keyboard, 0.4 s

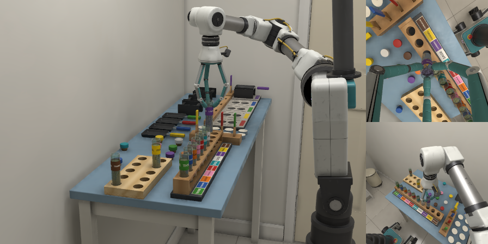R 91 421 1610, 0 100 0, 17 0 -98, 22, tips 0 -17 198, 14 9 198, -16 9 199. Base. Camera 1467, 0 29 96, 100 0 0

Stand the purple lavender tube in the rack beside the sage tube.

> f5 x15
